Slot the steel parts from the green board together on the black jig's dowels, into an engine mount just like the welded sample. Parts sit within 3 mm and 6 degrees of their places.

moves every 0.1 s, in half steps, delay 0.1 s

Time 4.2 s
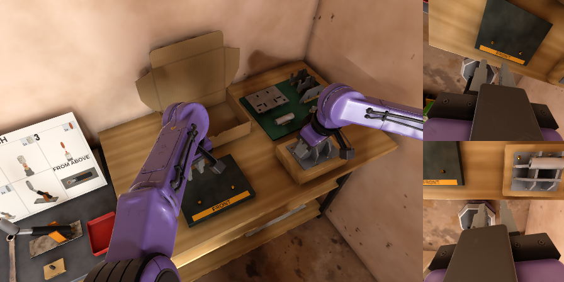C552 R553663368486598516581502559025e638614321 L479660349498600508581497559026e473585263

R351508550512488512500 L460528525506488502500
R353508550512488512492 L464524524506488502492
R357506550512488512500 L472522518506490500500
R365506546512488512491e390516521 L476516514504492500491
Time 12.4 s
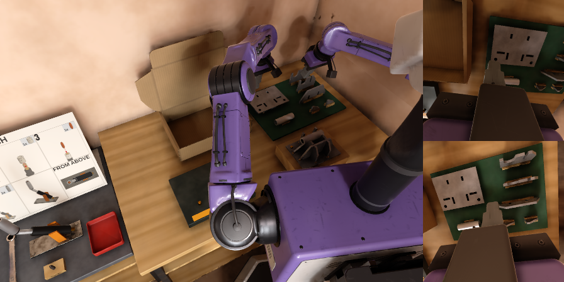C552 R580680467481593531591504542000e648628389 L532680454499599513592496539000e505605370

R500502500
hold
hold
R490508506 L496508502
R480516514502498502500 L490520502500498500500
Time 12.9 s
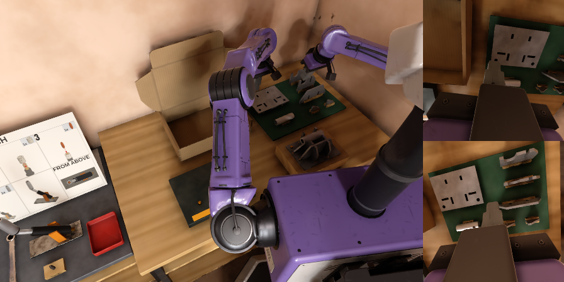C552 R580681467481593531591504542000e648630389 L532682454499599513592496539000e505607370

R458534529504496502500 L480542506502496500500
R441550541508494504500 L472562506504494500500
R437572547508492504500 L474578508504492500500
R445584543508492506500 L480582508
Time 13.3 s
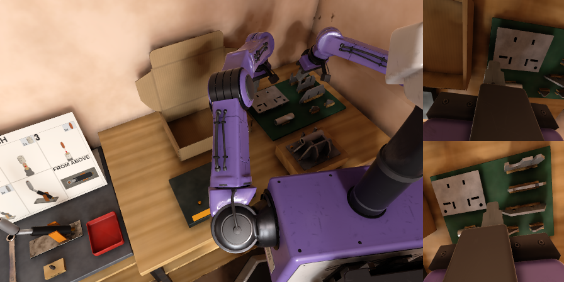C552 R575685470480593532590505543000e643633391 L530687454499599513591496541000e504609371

R464578532506494504500e458552511 L490572506
R482562520e476542506 L498552502502498500500
R492536510e488524502 L500530500
hold
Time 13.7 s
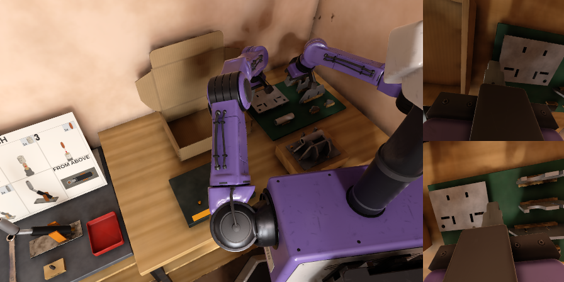C552 R568697476477591534588505547000e635640393 L527698456499599514590495543000e504613373

hold
R500502500
hold
hold
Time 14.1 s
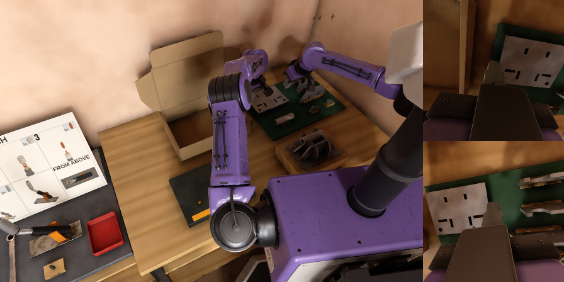C552 R568699476477591535588505547000e634641393 L527700455498599515590495543000e504614373

hold
R498510502 L500508502
R496522504 L500518502
R492536508 L502534504
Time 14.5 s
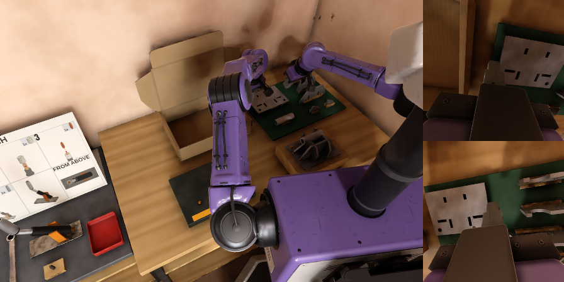C552 R568700476476591535588505547000e634641393 L527700456499599515590495543000e504614373

R492544510 L502544506498498500500
R492540508 L502540506
R494530506502502500500 L502532504
R494518500 L504518502
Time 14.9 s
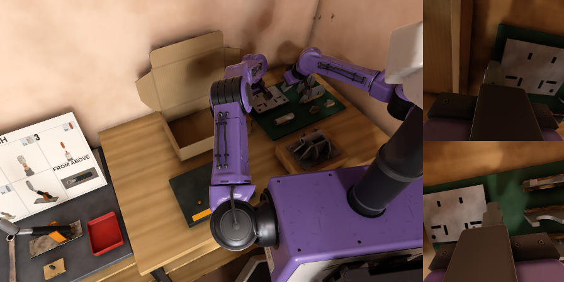C552 R567705478477591535588505547000e631644393 L527706456498599514590495544000e505618375

R492510498 L506510502
R490504494 L510504504
R490502494 L510502506
R490500496 L510500506
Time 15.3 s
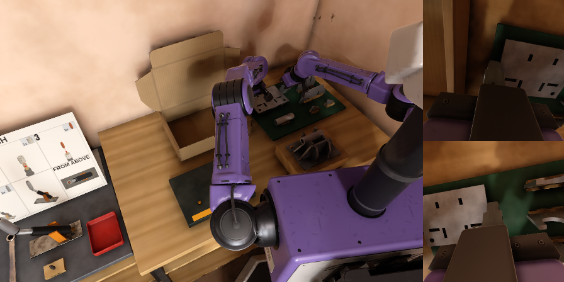C552 R565708478477591535589505546000e630645393 L528708457498599514590495544000e506620376

R490500496 L510500506
hold
hold
hold
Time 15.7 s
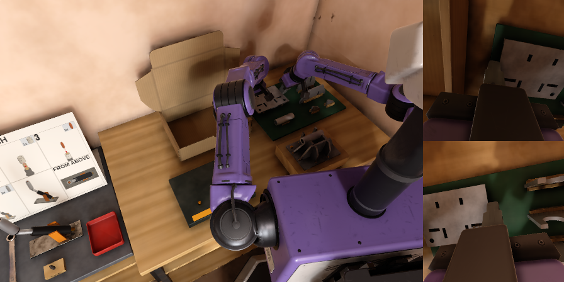C552 R565708477478591536589504546000e630645393 L529708457497599514590496544000e507621376

R490494496 L510494504
R490486494 L510488502
R490476494e504496500 L510476502
R492460490 L510460498
R494442478498504504500 L510440492502506496500
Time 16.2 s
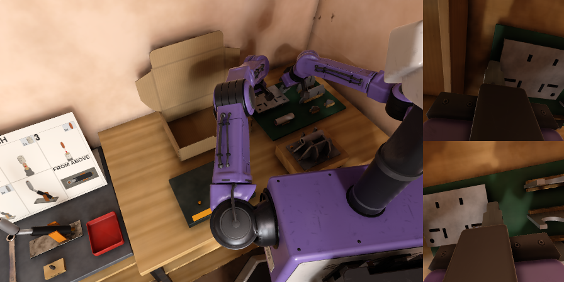C552 R565707478478591536589503545000e630644393 L529708458497599513590497544000e507621376

R496426462498510504500 L510424484502512496500
R501412444500516504500 L508412474502518496500e474434472
R503404426500520504500 L510404462502522498500e470424464
R503402414500522504500 L511400450502524498500
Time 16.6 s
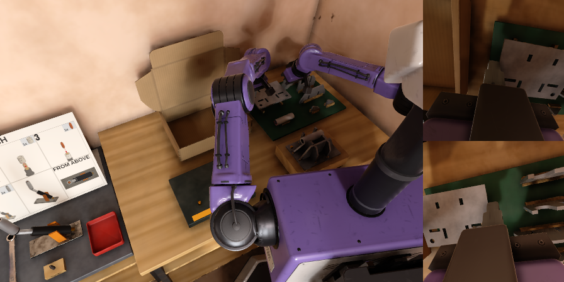C552 R566698474480591537591503541000e635639393 L529699456498599513591496540000e506614374

R503404408498522504500e556434477 L511402446502524496500
R501414414498520504500e546444477 L511412448502522496500
R501428426498516504500 L511428456500518496500
R497446444498512504500 L510446468500514496500
